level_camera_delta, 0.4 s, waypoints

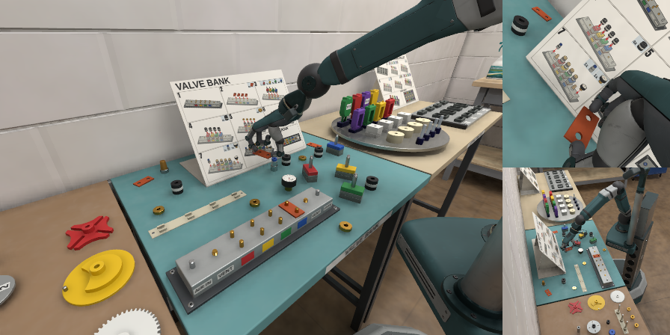R 32 288 608, -4 100 -5, -80 -1 60, 29, tips 17 17 107, 16 78 108, 6 44 66. Base. Camera 360, -1 47 88, 100 2 0

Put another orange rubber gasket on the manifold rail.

R505489503500500499485t500504499i501496499m500500500 B500500500
